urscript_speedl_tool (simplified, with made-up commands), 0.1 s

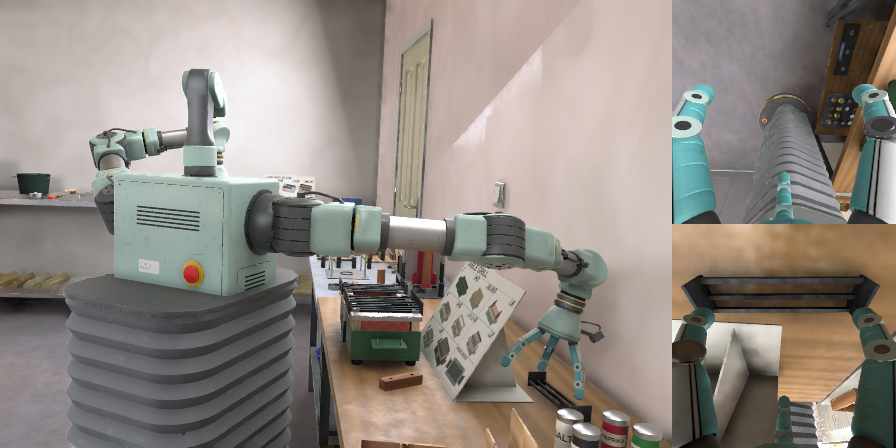R 458 451 1190, -31 95 -5, -35 -16 -92, 142, tips 0 -88 144, 76 43 144, -76 44 144. L -351 197 1668, 0 100 0, 81 0 59, 142, tips 0 87 143, 76 -44 143, -76 -44 144. Base. Camera 517, 1 12 99, 100 -4 0

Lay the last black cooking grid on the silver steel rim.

right: speedl(in_tool([0.018, -0.006, 0.066, 0.00, 0.00, 0.00]), a=5)
right: rq_move(0)
right: set_thumb([0.000, 0.000, 0.000])
right: set_index([0.000, 0.000, 0.000])
right: set_middle([0.000, 0.000, 0.000])
left: speedl(in_tool([0.000, 0.000, 0.000, 0.00, 0.00, 0.00]), a=5)
left: rq_move(0)
left: set_thumb([0.000, 0.000, 0.000])
left: set_index([0.000, 0.000, 0.000])
left: set_middle([0.000, 0.000, 0.000])
set_base([0.000, 0.000, 0.00])
